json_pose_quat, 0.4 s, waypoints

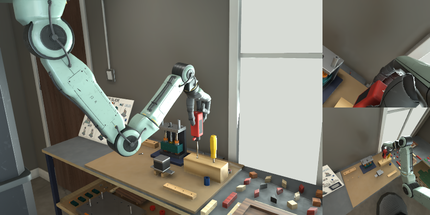R 669 -38 266, 0 1 -100, 99 12 0, 36, tips 21 27 149, 30 82 150, 8 82 150, -14 52 67. Base. Camera -233 -786 641, 66 71 -26, 72 -69 -6
{"arm": {"position": [0.669, -0.038, 0.266], "rotation": [0.002, -0.663, -0.749, -0.002], "gripper": 0.036, "thumb": [0.021, 0.027, 0.149], "index": [0.030, 0.082, 0.150], "middle": [0.008, 0.082, 0.150], "ring": [-0.014, 0.052, 0.067]}, "base": [0.000, 0.000, 0.000]}

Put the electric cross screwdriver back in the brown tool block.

{"arm": {"position": [0.669, -0.038, 0.262], "gripper": 0.021, "thumb": [0.024, 0.059, 0.140], "index": [0.029, 0.066, 0.146], "middle": [0.007, 0.066, 0.143]}}
